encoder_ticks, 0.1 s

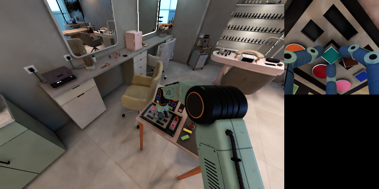R joints -24 42 84 -5 47 -61, 513 230 38, 0 -1 -100, 4 100 -1, 28, tips 0 -23 145, 18 11 145, -20 11 146. Torso joints 287. Base. Camera 50 235 689, 69 22 -69, 31 -95 0
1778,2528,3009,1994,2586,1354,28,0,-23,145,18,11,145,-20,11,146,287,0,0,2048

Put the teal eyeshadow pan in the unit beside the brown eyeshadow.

1776,2526,3021,1992,2570,1352,14,0,-14,142,7,6,140,-8,3,140,287,0,0,2048
